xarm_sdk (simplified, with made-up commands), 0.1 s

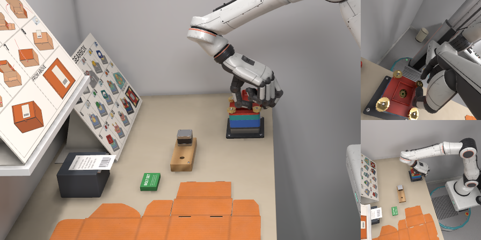R 434 -202 884, -3 1 -100, -99 14 3, 14, tips 24 42 155, 25 91 156, 9 62 104, -14 57 92, -31 56 83. Base. Camera 423 1433 1677, 13 -89 -44, -99 -11 -9
arm.set_servo_cartesian([434.1, -202.5, 884.4, 178.2, 0.6, -97.9])
arm.set_gripper_position(85)
arm.move_thumb(24.2, 41.6, 154.5)
arm.move_index(24.5, 91.4, 156.4)
arm.move_middle(9.1, 61.7, 103.7)
arm.move_ring(-13.6, 57.2, 92.4)
arm.move_little(-30.7, 55.8, 82.8)
base.move(0.0, 0.0, 0.0)

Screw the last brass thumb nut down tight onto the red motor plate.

arm.set_servo_cartesian([432.6, -203.1, 884.6, 177.5, -0.2, -70.4])
arm.set_gripper_position(84)
arm.move_thumb(24.3, 41.8, 154.6)
arm.move_index(24.5, 91.2, 156.3)
arm.move_middle(8.3, 61.9, 105.2)
arm.move_ring(-13.6, 57.3, 93.9)
arm.move_little(-29.7, 55.8, 84.8)
